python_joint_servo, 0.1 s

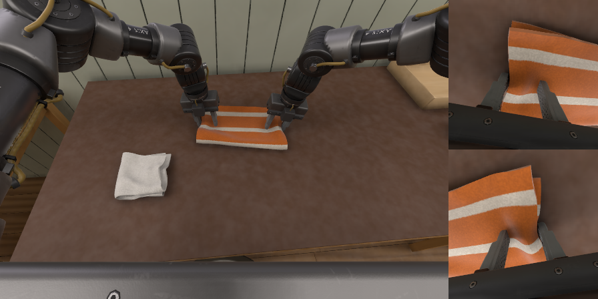R joints 99 21 -124 86 -51 14 -18, 582 -175 18, 1 16 -99, -8 -98 -16, 45. L joints 99 3 -128 73 -47 23 -19, 601 58 18, -1 -16 -99, -8 -98 16, 47. Torso joints 680. Base. Head 0 56. Camera 121 0 563, 56 0 -83, 0 -100 0
right.servo_j([1.735, 0.371, -2.164, 1.505, -0.892, 0.238, -0.318])
right.gripper.move(0.045)
left.servo_j([1.734, 0.056, -2.238, 1.270, -0.812, 0.395, -0.330])
left.gripper.move(0.047)
torso.move(0.680)
base.move(0.000, 0.000, 0.000)
head.move(-0.001, 0.979)

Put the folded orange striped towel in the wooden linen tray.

right.servo_j([1.728, 0.378, -2.158, 1.503, -0.880, 0.241, -0.324])
right.gripper.move(0.039)
left.servo_j([1.724, 0.061, -2.233, 1.261, -0.801, 0.402, -0.336])
left.gripper.move(0.040)
